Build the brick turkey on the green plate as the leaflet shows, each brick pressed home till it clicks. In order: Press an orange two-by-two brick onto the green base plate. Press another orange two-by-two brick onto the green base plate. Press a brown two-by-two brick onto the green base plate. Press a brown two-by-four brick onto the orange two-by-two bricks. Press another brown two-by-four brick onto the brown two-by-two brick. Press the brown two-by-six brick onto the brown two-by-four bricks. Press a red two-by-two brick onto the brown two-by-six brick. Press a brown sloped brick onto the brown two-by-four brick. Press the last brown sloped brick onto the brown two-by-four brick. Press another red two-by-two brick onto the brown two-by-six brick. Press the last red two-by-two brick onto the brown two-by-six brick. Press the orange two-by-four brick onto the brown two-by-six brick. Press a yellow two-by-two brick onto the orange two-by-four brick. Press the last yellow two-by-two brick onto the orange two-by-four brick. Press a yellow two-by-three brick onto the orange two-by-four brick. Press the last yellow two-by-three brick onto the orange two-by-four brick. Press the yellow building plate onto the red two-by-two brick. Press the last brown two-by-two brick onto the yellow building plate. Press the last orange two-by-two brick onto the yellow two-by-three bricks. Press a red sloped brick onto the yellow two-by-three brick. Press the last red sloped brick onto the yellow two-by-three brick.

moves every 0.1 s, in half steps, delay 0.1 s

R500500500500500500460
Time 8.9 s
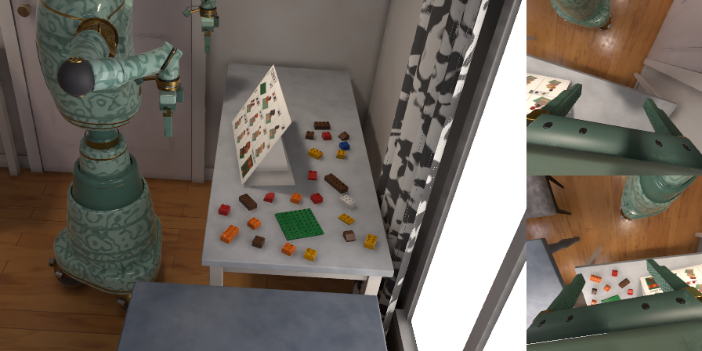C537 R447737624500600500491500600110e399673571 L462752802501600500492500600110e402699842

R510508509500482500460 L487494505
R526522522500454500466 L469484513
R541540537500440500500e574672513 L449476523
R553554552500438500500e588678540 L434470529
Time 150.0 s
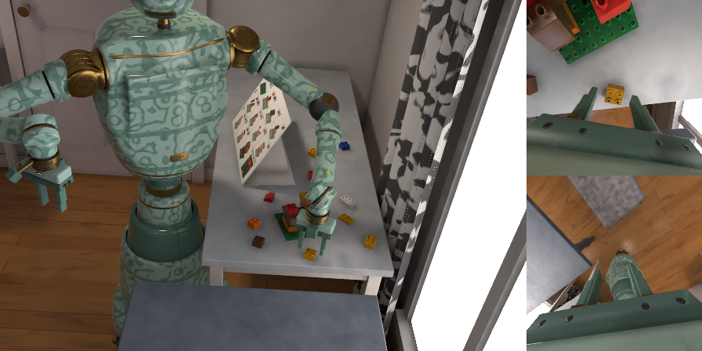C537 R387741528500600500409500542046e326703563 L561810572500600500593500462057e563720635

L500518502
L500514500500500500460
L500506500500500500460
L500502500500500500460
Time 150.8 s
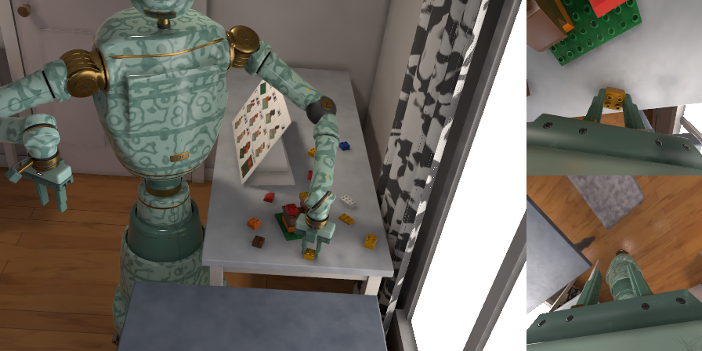C537 R387741528500600500409500542046e326703563 L561813572500600500593500462030e562722635

hold
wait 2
L500480502500494500500
L502456508500484500500
L503440524500474500500
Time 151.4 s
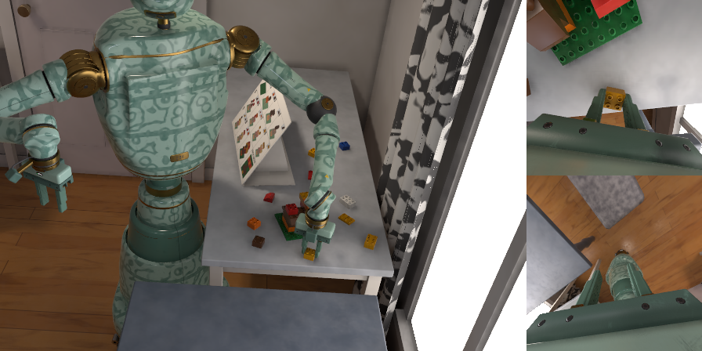C537 R387741528500600500409500542046e326703563 L561812572500600500593500464030e562721635

L505434542500468500500
L508434554502466500500
L510440562502464500500
L510444566502464502500
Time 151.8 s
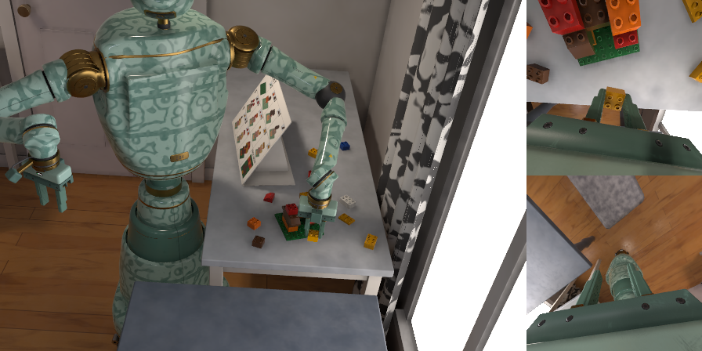C537 R387741528500600500409500542046e326703563 L562798580500600499599499486030e569713646

L510450568502464502500
L508466564502464500500
L506486554502466500500
L505506530502474500500e503488520
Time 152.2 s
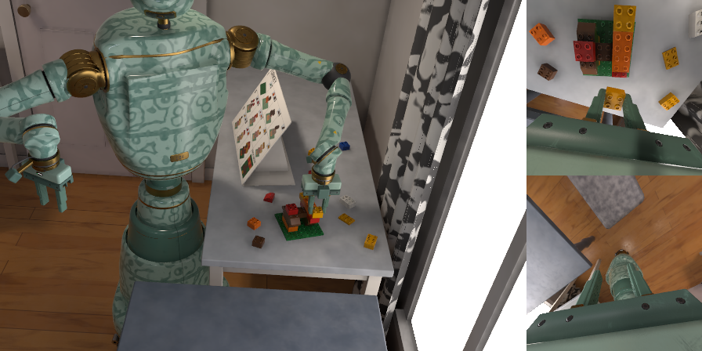C537 R387741529500600500409500542046e326703563 L564787595500600500599500514030e573705661

L502518510502482500500
hold
L500504502
L500500502
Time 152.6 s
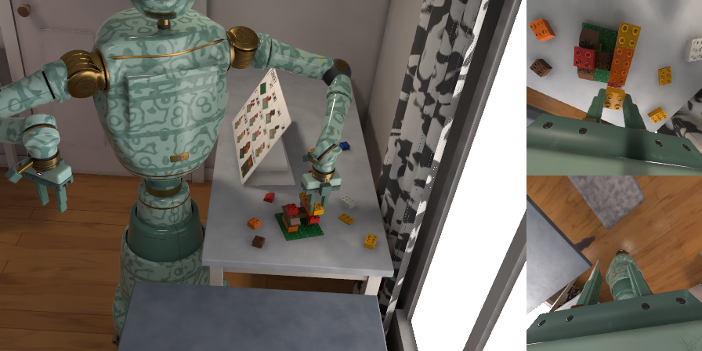C537 R387741528500600500409500542046e326703563 L564789599500600501596500528030e574704663

hold
hold
hold
hold
L500506500498500502500
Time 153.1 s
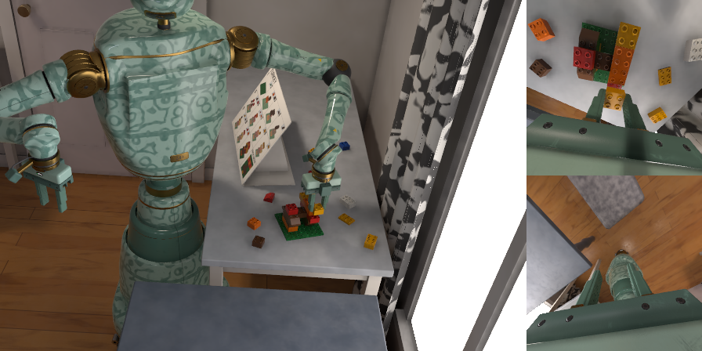C537 R387741528500600500409500542046e326703563 L564789599500600501596500528030e574704663

L500516500
L500522500
L500522502
L500518504
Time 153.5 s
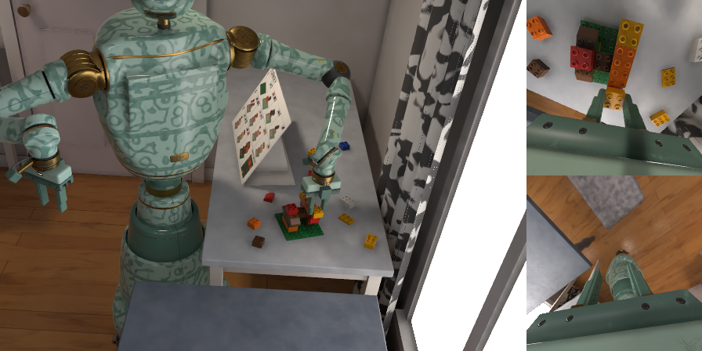C537 R387741528500600500409500542046e326703563 L564794599499600500596501528030e573706662

L500512506
L498508504
L498506502
L500504502
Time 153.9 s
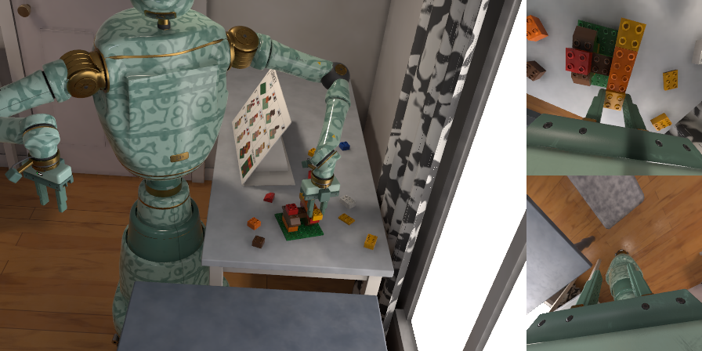C537 R387741528500600500409500542046e326703563 L564796599499600500596501528030e573707662

L500504502
L500506502
L500508500
L500508500
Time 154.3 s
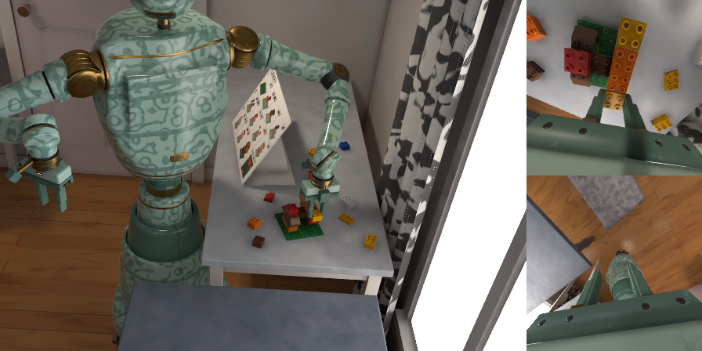C537 R387741528500600500409500542046e326703563 L564797599499600500596501528030e573707662

hold
hold
L500504502
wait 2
L500502502500498500514
hold
L500500500
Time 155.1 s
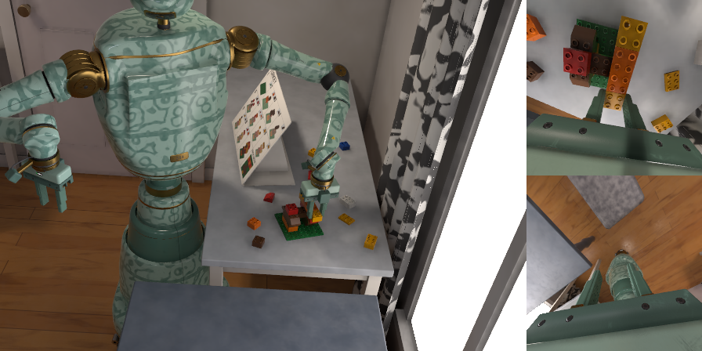C537 R387741528500600500409500542046e326703563 L564797600499600500596501528039e573708662

hold
L500494498
L500478500500498500500
L506464498498492500500
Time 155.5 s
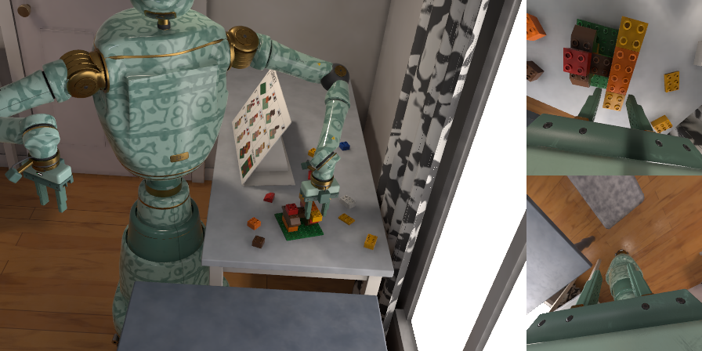C537 R387741528500600500409500542046e326703563 L564797599499600500596501529044e573708662

L530466493496480500500
L556476488494470498525
L572492484492466496500
L577506482492466496500
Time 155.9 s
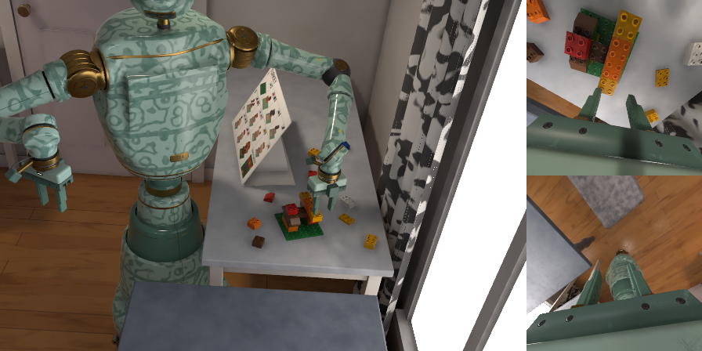C537 R387741528500600500409500542046e326703563 L573790597501600496589501545068e573704664

L576516484494466496500
L576520484494466494500
L577520482494464492500
L574522484494464492500
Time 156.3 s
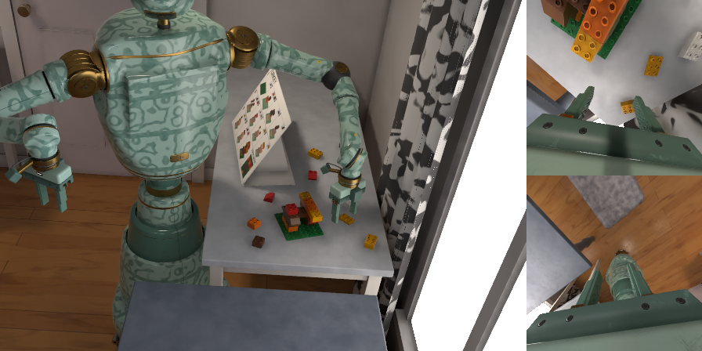C537 R387741528500600500409500542046e326703563 L588793594505600493577501564069e573706661

L574526486494466492500
L570530486494466492500
L556532488494466492500
L540534493496466492500
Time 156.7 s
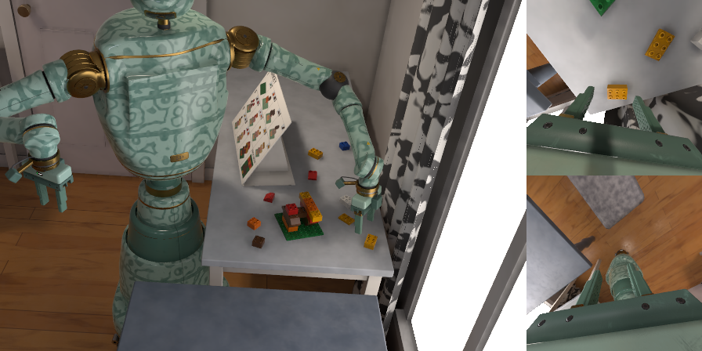C537 R387741528500600500409500542046e326703563 L606800590512599491554501584069e571712651

L522532497498474492500
L508524498498484494500
L500514500
hold
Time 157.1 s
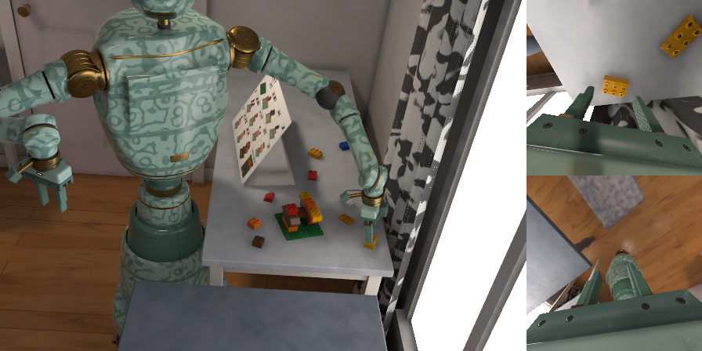C537 R387741528500600500409500542046e326703563 L610806589517598492539500592069e569716647

hold
hold
hold
L500504500
L500508500500502500500
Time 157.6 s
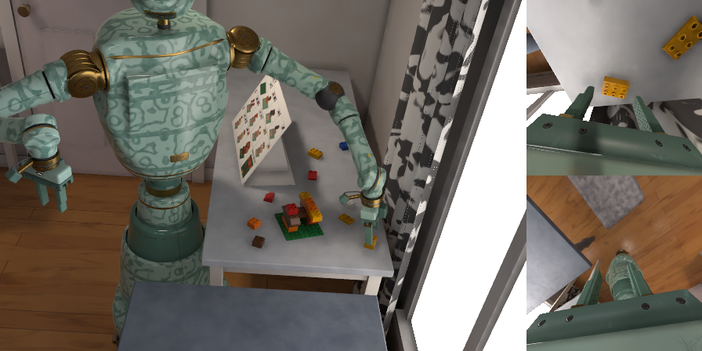C537 R387741528500600500409500542046e326703563 L610806589518598492539500592069e569716647

L498514500
L498520500
L500522502
L500520502
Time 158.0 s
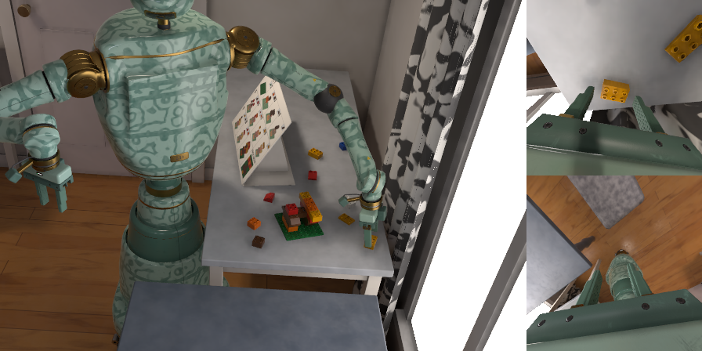C537 R387741528500600500409500542046e326703563 L610810589518598492539500592069e567718646

L500516500
L500510500
L500506500
L500502500
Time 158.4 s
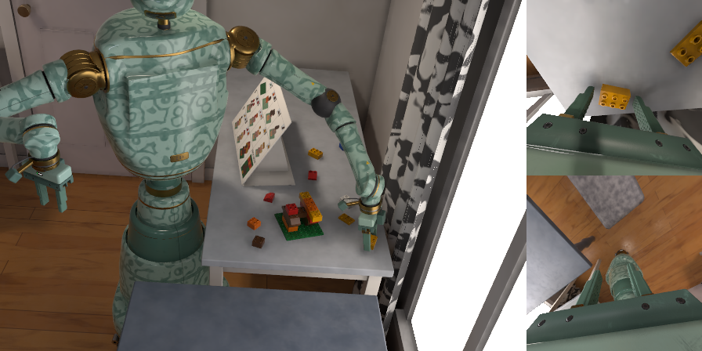C537 R387741528500600500409500542046e326703563 L610813589518598492540500592069e566721644

hold
hold
L500500502500500500460
L500500502500500500460
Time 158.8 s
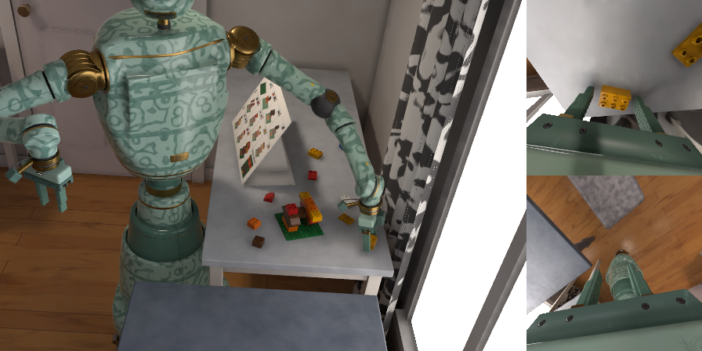C537 R387741528500600500409500542046e326703563 L610814589518598492540500592069e566721643

L500498500500500500460
L500498500500500500460
L500500500500500500490
L500500500500500500490
L500498500500500500490
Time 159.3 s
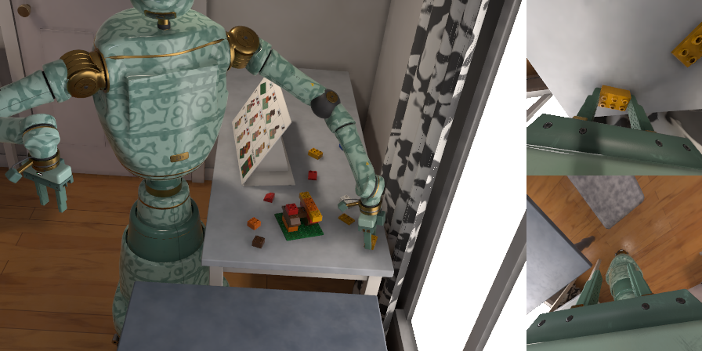C537 R387741528500600500409500542046e326703563 L610814589518598492540500592047e566721643

hold
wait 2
L494484506e512480514
L484470514
L467476529
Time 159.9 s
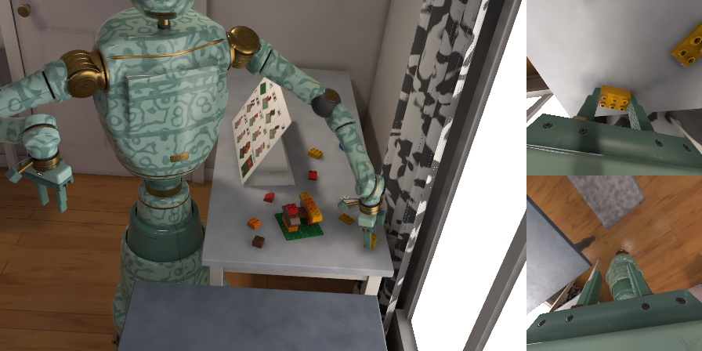C537 R387741528500600500409500542046e326703563 L609811590518598492539500592047e568717647

L453490543500498500500
L457508539
L469520525
L484522514
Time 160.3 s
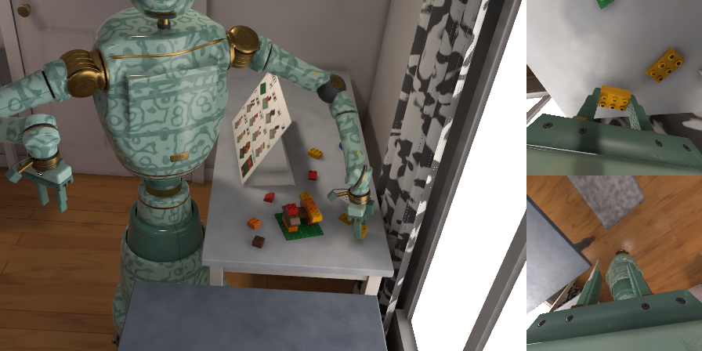C537 R387741529500600500409500542046e326703563 L602810597519598492539500592047e570714656

L494514504
L498508500
L500502502500500500523
hold
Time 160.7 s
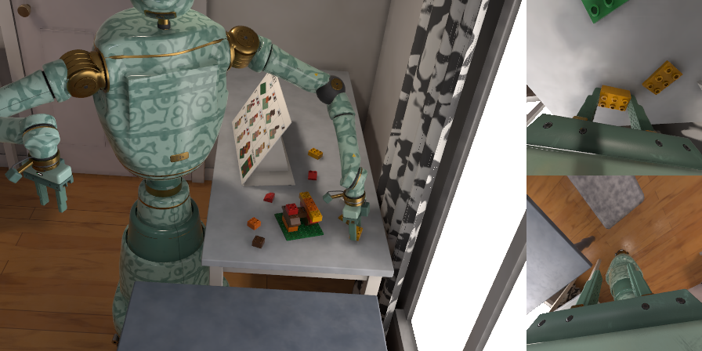C537 R387741528500600500409500542046e326703563 L599814598518598492539500592047e570716656

hold
hold
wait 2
L500498500500500500488
L500496500
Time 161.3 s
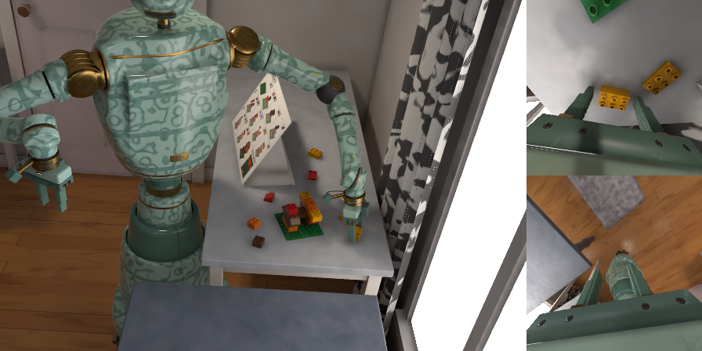C537 R387741528500600500409500542046e326703563 L599814599518598492539500592070e570716656

L500494500
L500492500
L500492500
L500492500
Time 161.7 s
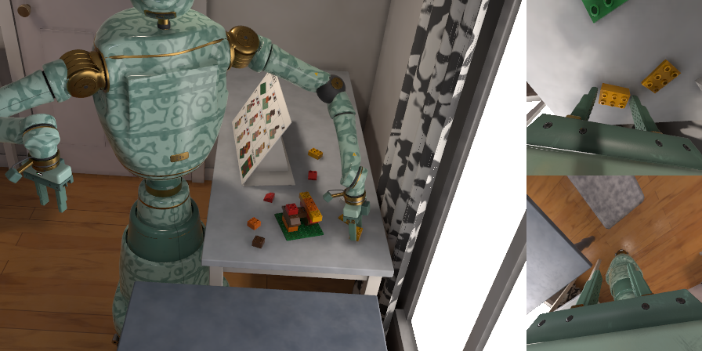C537 R387741528500600500409500542046e326703563 L599812599518598492539500592058e570715657

L500492500
L500492500
L500492500
L500494500
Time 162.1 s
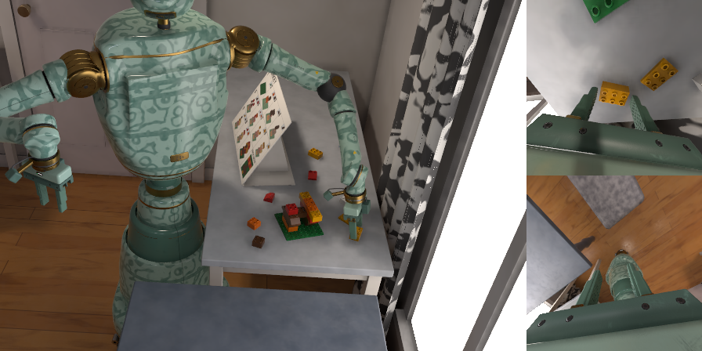C537 R387741528500600500409500542046e326703563 L600811599518598492539500592058e571714657

L500494500
L500492500
L500492500
L500492500
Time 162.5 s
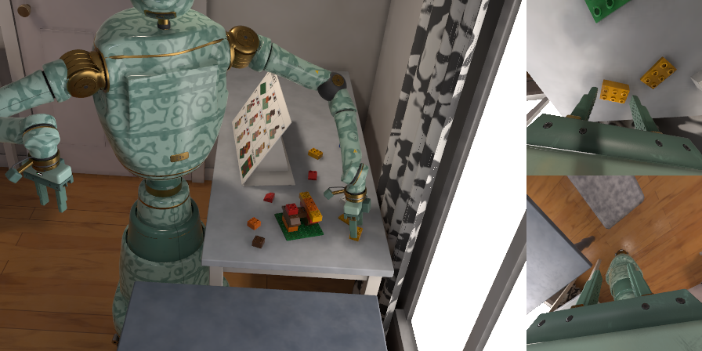C537 R387741528500600500409500542046e326703563 L600809598518598492539500592058e571713658

L500492502
L500492502
L498494500
L498494500
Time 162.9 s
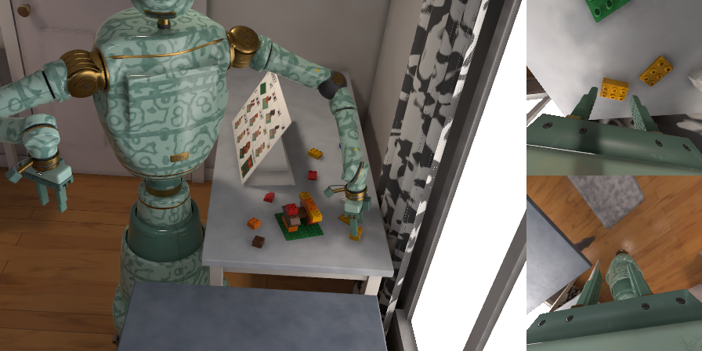C537 R387741528500600500409500542046e326703563 L600808599518598492539500592058e571712659

L500492500
L500492500500504500500
L500492500500518502500
L498492500502538506500
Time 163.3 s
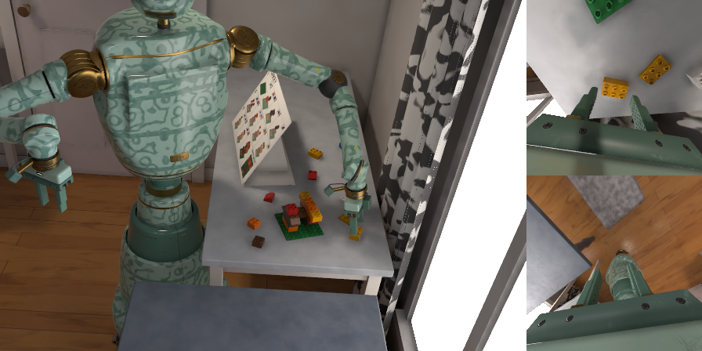C537 R387741528500600500409500542046e326703563 L599806599518598492542500591058e571712659

L498494500504556506500
L498494500506568506500
L498494500508574508500
L498494498508574506500
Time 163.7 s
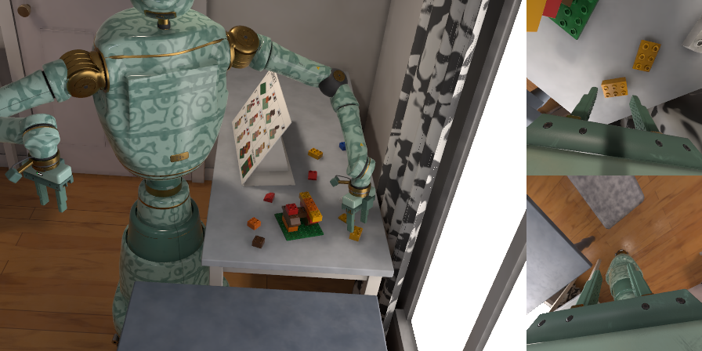C537 R387741528500600500409500542046e326703563 L599805598509599489577500564058e572711660

L500496500508574504500e500498484
L502496502510576504500
L502498500510576502500
L500504500508574500500
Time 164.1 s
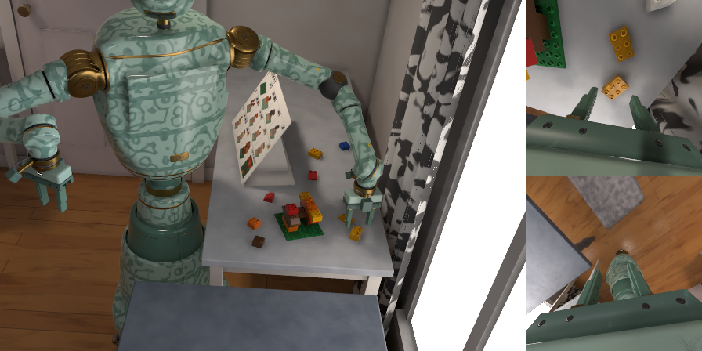C537 R387741528500600500409500542046e326703563 L599804598500600494600501504058e571712656

L502506502508570498500
L502506502508560498500
L500506502504536498500
L498506502
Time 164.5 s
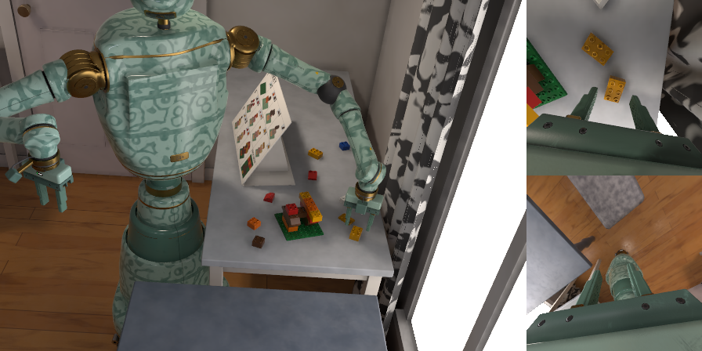C537 R387741528500600500409500542046e326703563 L599806598499600500593501463058e570714653

L500504502
L500504500
hold
hold
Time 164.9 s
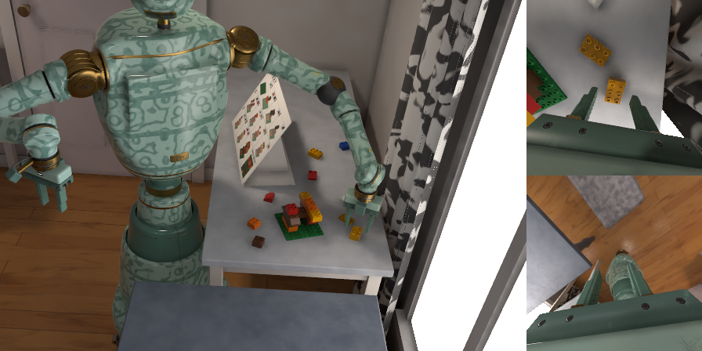C537 R387741528500600500409500542046e326703563 L599807598500600499592500461058e570715653

L500500502
hold
hold
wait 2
L500510500
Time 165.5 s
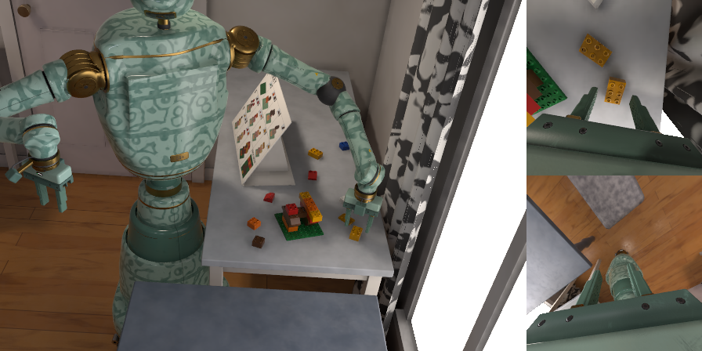C537 R387741528500600500409500542046e326703563 L599807599500600499592500462058e570715653

L500520498502502500500
L500522498
L500520500
L498516500
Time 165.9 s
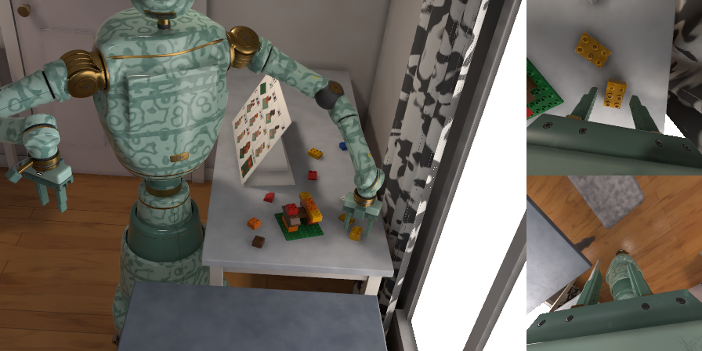C537 R387741528500600500409500542046e326703563 L600812598499600500592501461058e568718650

L498512500500500500460
L500508502500500500460
L500504500498500500463
hold
